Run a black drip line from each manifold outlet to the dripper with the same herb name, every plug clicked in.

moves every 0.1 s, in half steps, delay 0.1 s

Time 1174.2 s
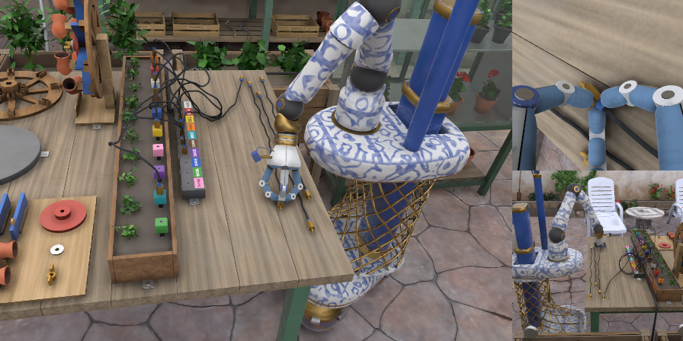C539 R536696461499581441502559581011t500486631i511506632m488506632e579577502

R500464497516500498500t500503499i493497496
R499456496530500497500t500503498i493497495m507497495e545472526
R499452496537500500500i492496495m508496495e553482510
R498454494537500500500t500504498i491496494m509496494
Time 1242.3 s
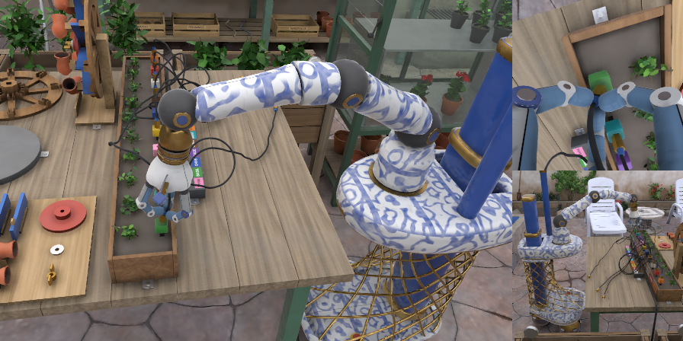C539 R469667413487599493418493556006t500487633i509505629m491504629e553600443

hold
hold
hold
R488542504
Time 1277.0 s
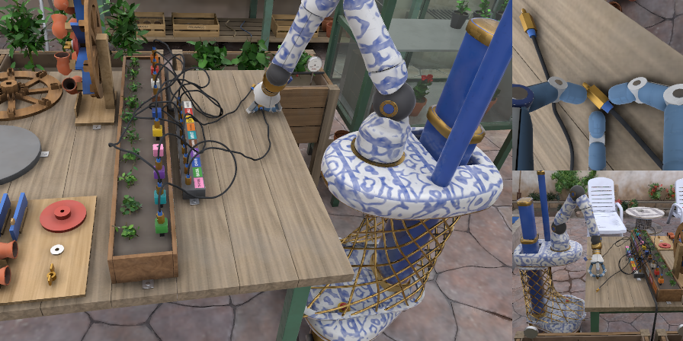C539 R523698583486581558519559422026t500479633i518510632m481510632e565575534

R500500500t500502500i498499501m502500501
Rt500505500i496498501m504499501
R498500501500500500500i496498500m505499500
R498502501t500504500i495497500m505498500
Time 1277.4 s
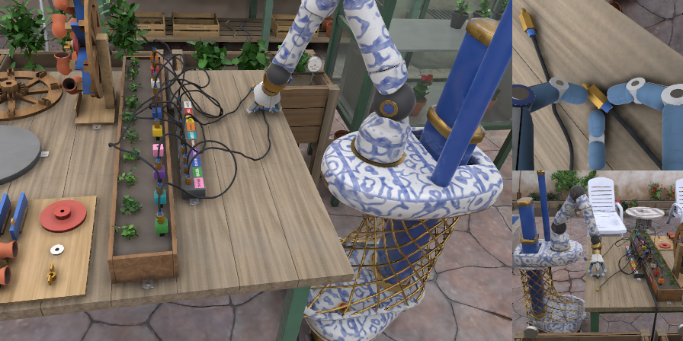C539 R523698583486581557520559422022t500481633i516509633m483509633e565575534

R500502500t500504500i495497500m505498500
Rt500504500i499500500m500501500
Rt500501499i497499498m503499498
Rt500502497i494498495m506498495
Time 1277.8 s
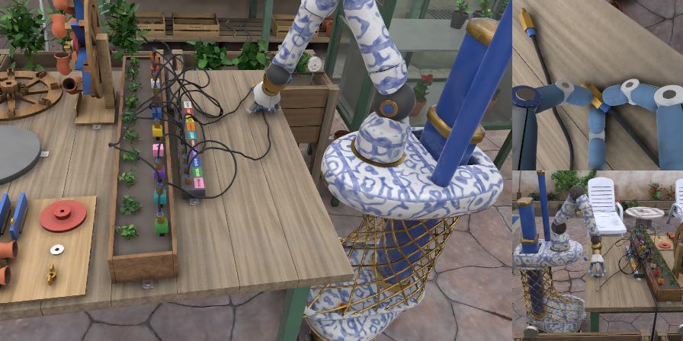C539 R523698583486581557519559422015t500486633i513507634m485508633e565575534

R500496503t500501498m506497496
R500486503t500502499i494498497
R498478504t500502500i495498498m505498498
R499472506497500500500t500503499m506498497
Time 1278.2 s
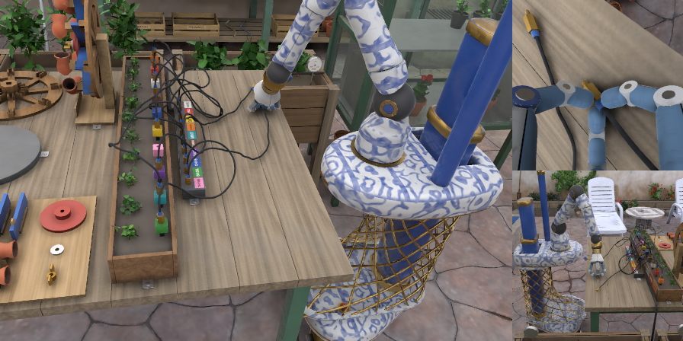C539 R523697583486581557520559422011t500487631i511506632m488506631e566574534

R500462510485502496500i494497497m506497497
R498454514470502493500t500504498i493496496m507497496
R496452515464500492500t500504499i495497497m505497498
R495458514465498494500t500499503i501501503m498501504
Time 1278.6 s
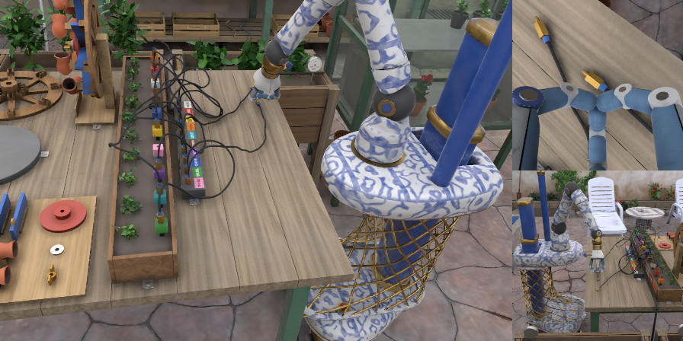C539 R523688585490589545521546414000t500490630i506503629m493504629e573570534

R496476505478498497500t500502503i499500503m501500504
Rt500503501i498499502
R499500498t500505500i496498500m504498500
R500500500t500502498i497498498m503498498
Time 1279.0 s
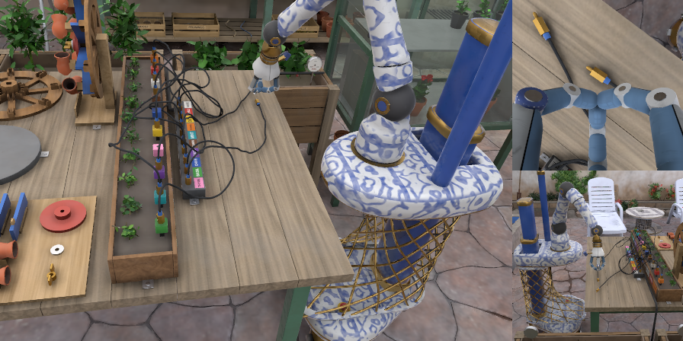C539 R522684586492594533523534409000t500492633i507504633m493504633e580569540

R502502499503500500500t500502498
R502510493508500501500t500497498i501501498m499501498
R503516488512500503500t500491500i508505499m492505499
R502518486514500502500t500488500i511507500m489507500
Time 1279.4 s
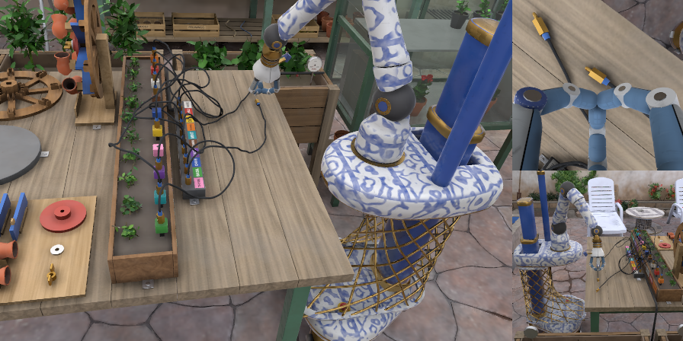C539 R523685585491593537522538410002t500490632i507504632m492504632e579569539

R504518485514500502500
R505518486515500504500
R504518485515500504500
R504520485514500502500
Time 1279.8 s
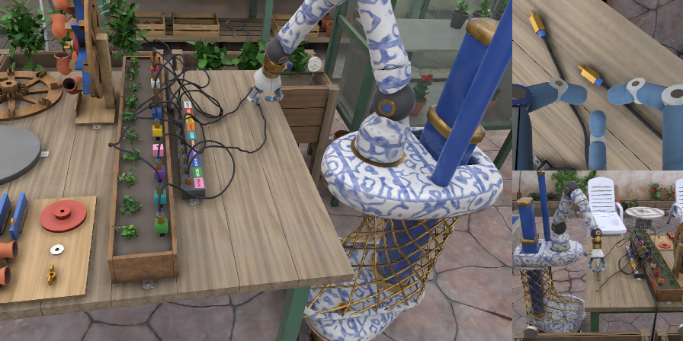C539 R523689582489588547521548415025t500479633i517510633m482510633e575569533

R505520486514502502500i501500500
R503518488515502504500
R502516489512500503500
R500508493507500502500
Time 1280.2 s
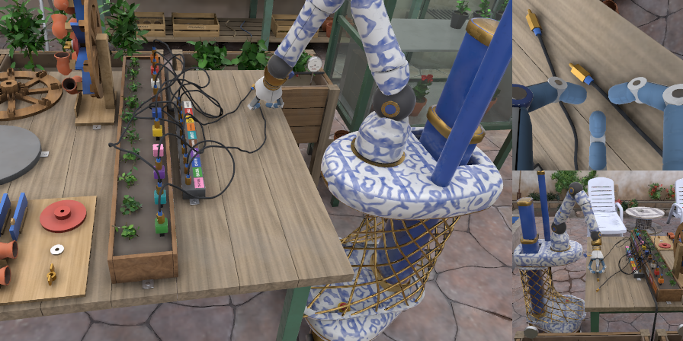C539 R524694580487582556520557420026t500479633i518510633m482511633e569571529

hold
hold
R497494512500496500500
R493490528500494500500
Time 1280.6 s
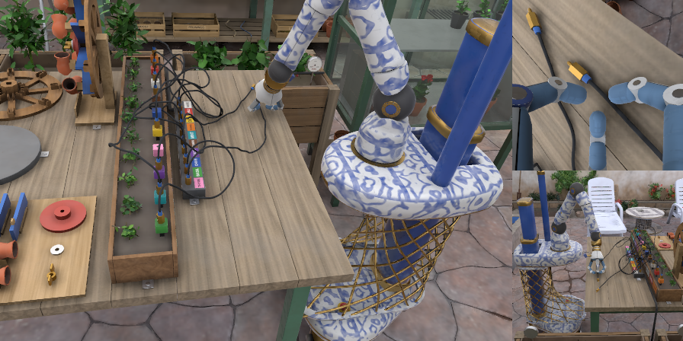C539 R524694580486581557519559422026t500479633i518510633m482511633e567571528

R490496533500494500500
R492506529498494501500
R495506516
hold
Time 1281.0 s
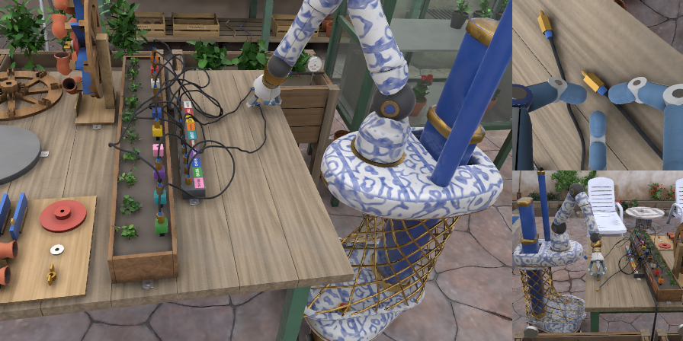C539 R522694586483581556523558422026t500479633i518510633m482511633e567572531

R500498500
hold
R500500503
R497508512502502499500
R496516521
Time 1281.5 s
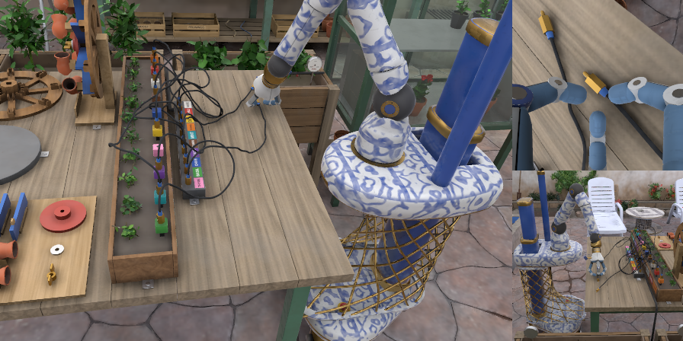C539 R521694586483581556523558422026t500479633i518510633m482511633e567572531

R496522518502502499500
R497520510
R498512504
hold
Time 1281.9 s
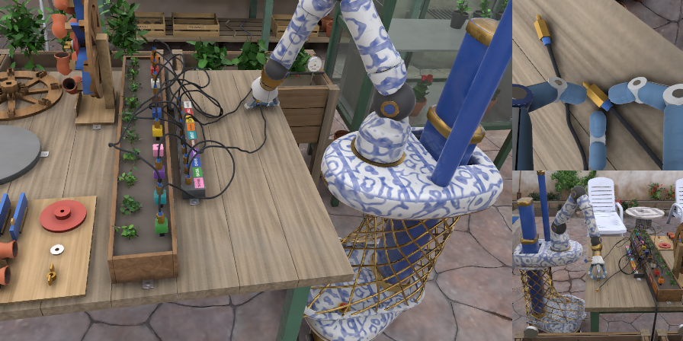C539 R521698590485581557522559422026t500479633i518510633m482511633e563576534

hold
Rt500505500i495498500m504498500
hold
Rt500505500i495498500m504498500
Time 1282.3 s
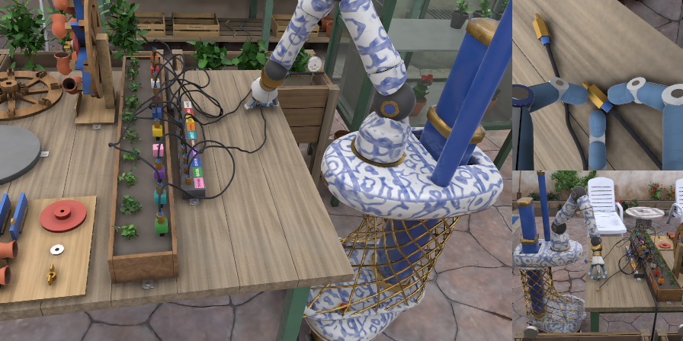C539 R521698590484581557522559422021t500482633i516509633m484509632e563576534

Rt500504500i495497500m504498500
Rt500504500i495497500m504498500
Rt500504500i500500499m500501500
R500500500t500502498i496498497m503498497
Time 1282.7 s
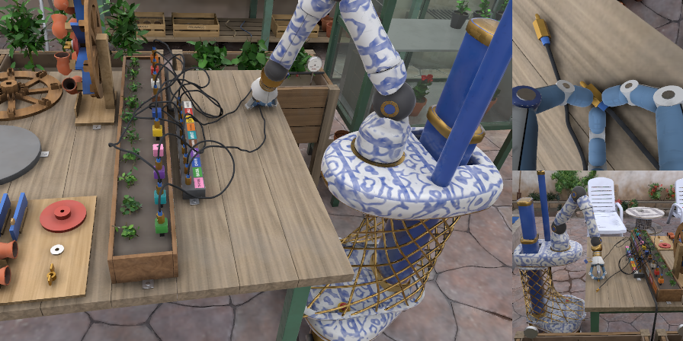C539 R521698590485581557522559422012t500486633i512507633m487507633e562576534

Ri496498496m505497496
Rt500502499i494497497m506496497
Rt500502499i494497496m507497496
R500502500t500503499i493497496m507497496
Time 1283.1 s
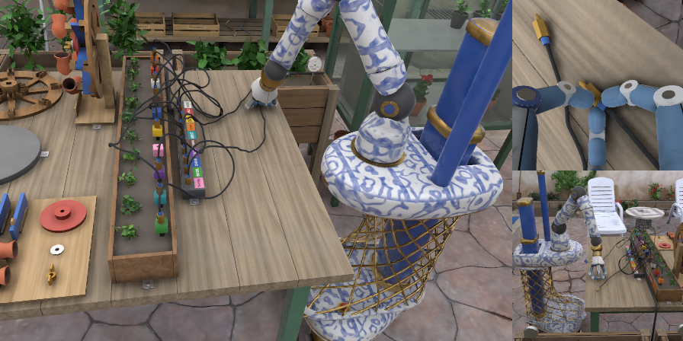C539 R521698590485581557522559422011t500488631i512506633m487507633e562576534

Ri492496495m508497495
R500502500t500503499i491496494m509496494
Rt500504499i490496494
R500498500i489496493m510496493
R500490503t500504499i488495492m511495492
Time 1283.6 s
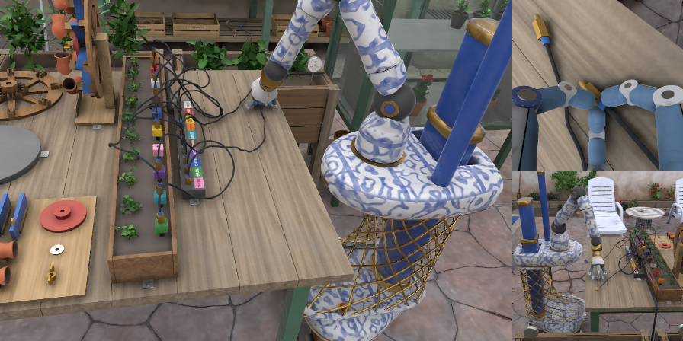C539 R521698590484581557522559423010t500488631i512506633m487506633e562576534

R498482504
R498476504i488495491m512495491
R499468508492502499500t500504498
R500462513478502494500e547480522
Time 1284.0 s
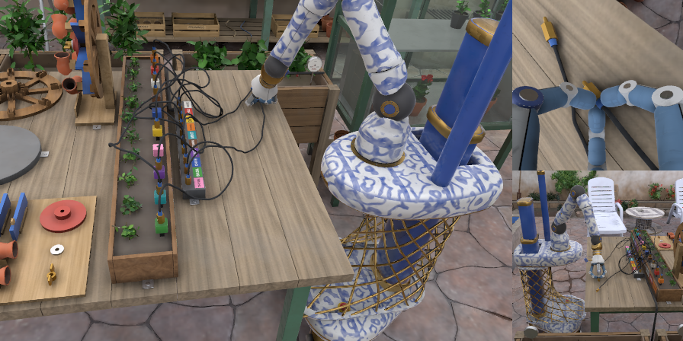C539 R520695590485581557522559422009t500489631i511506633m487506633e564574533

R496458515470500493500e563484548
R496454515464500492500t500503498i487495490
R496460508467498492500
R497478502480498497500
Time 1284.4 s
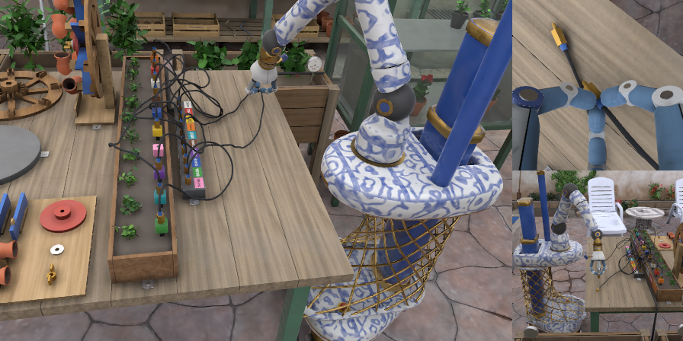C539 R520686593490591540524541412009t500489631i511506633m487506633e576571541

hold
hold
R500500500t500503499m513495490
hold
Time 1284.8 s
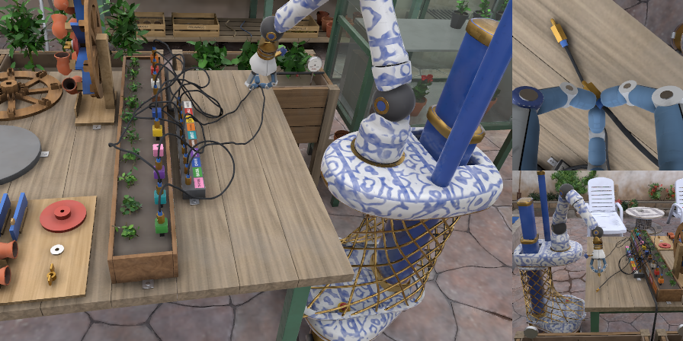C539 R520684593491594532525533409009t500489631i511506633m487506633e579571544

hold
hold
hold
hold
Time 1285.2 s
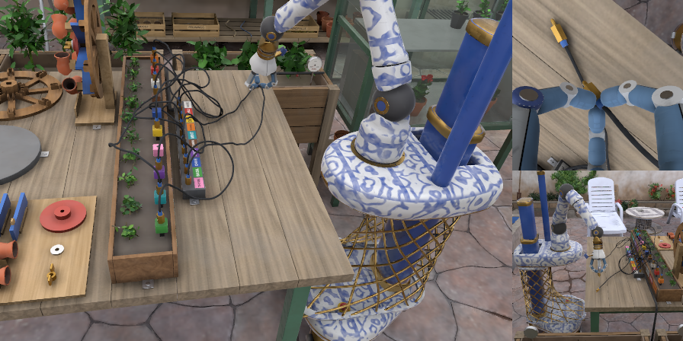C539 R520684593491594532525533409009t500489631i511506633m487506633e579571544

R506472491486512498500
R511442482470524497500
R513426478462532499500t500502500i486496490m514496490
R511422472459536498500
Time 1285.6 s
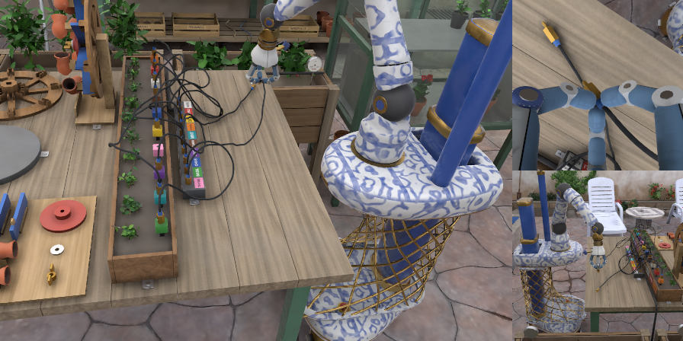C539 R522676590496598519514520403009t500489631i511506633m487506633e583570545

R511420462459540498500
R513422450461546502500t500504499m513495491
R510430433470554503500t500507495i489494492m510494493
R508440417478562504500
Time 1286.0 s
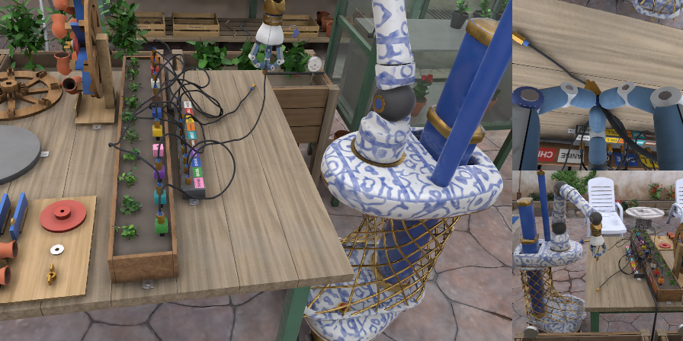C539 R524659580497600492482492402007t500489632i509505632m489506631e588568543

R505452404486566505500m511494493
R503458398492568503500
R502460393494570502500
R502462393494570502500t500504498
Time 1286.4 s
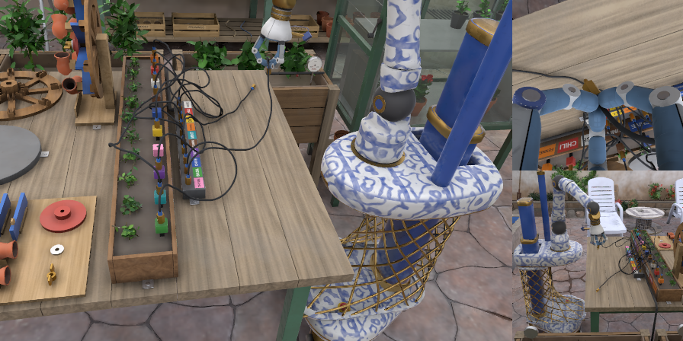C539 R525649558488599488438483423004t500492629i509504632m490505632e596561526

R497464392492568503500
R491468392494566505500
R484474392495564504500
R477480392497562502500e525506436
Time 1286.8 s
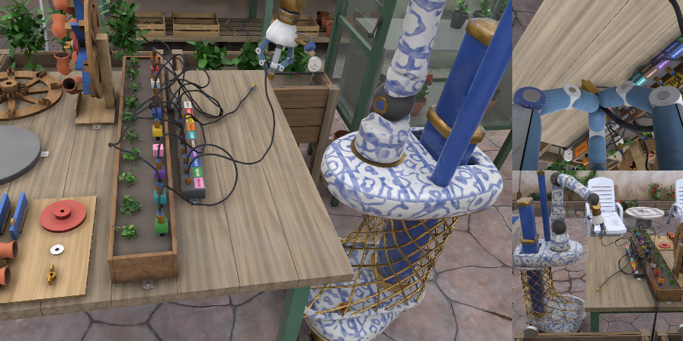C539 R525642535481598493409479464003t500493629i509504633m490505632e606559506

R468486394497558502500
R462492393497554502500
R456494395498552504500
R456496401498548504500e478500497
